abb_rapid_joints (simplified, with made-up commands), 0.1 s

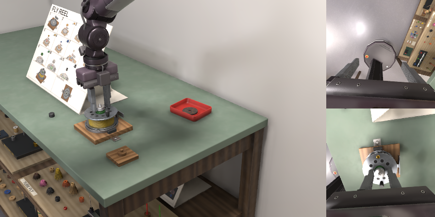R joints 20 71 -50 93 -62 -20 -93, 362 -416 84, 0 0 -100, 21 -98 0, 33. L joints -27 17 -24 135 12 -104 42, 272 142 191, 0 0 -100, 42 -91 0, 110. Torso joints 930. Base. Camera -707 -124 623, 81 -37 -45, -43 -90 -2
T_ROB_R: MoveAbsJ [20.0,70.8,-49.9,92.7,-62.0,-19.6,-93.0], v10, fine, tool0;
T_ROB_R: g_MoveTo 33.4;
T_ROB_L: MoveAbsJ [-27.1,16.7,-24.2,135.0,12.4,-103.7,41.8], v10, fine, tool0;
T_ROB_L: g_MoveTo 110.0;
Set_torso [929.8];
Set_base [0.0,0.0,0.0];

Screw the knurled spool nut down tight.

T_ROB_R: MoveAbsJ [20.0,70.8,-49.9,92.6,-62.0,-19.5,-93.0], v10, fine, tool0;
T_ROB_R: g_MoveTo 11.3;
T_ROB_L: MoveAbsJ [-27.0,16.8,-24.2,135.0,12.4,-103.8,41.9], v10, fine, tool0;
